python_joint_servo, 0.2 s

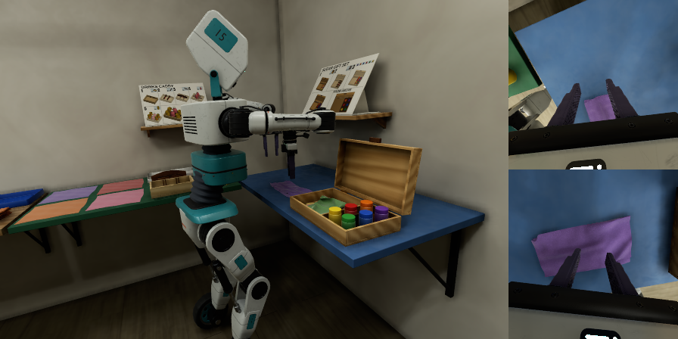R joints 86 25 -93 105 -94 87 -70, 405 -62 882, -1 0 -100, -49 -87 1, 51. L joints 114 39 -116 102 -72 76 -54, 459 186 953, -1 -1 -100, 94 -34 0, 52. Torso joints 356. Base. Camera -398 -1081 1234, 49 84 -23, 85 -51 -8
right.servo_j([1.500, 0.435, -1.616, 1.840, -1.647, 1.520, -1.217])
right.gripper.move(0.051)
left.servo_j([1.997, 0.682, -2.032, 1.776, -1.264, 1.329, -0.943])
left.gripper.move(0.052)
torso.move(0.356)
base.move(0.000, 0.000, 0.000)

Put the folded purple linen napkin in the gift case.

right.servo_j([1.501, 0.403, -1.618, 1.837, -1.647, 1.521, -1.311])
right.gripper.move(0.054)
left.servo_j([2.018, 0.719, -2.029, 1.795, -1.260, 1.362, -0.985])
left.gripper.move(0.057)
